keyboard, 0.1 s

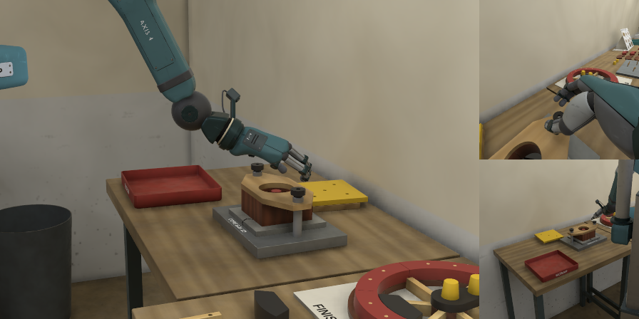R 105 348 1291, 53 68 51, 71 -3 -70, 42, tips 15 18 124, 24 75 125, 6 75 125. Base. Camera 1361, 0 24 97, 100 0 0

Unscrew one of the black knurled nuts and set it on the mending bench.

> d1 f5 s2 i1 e1
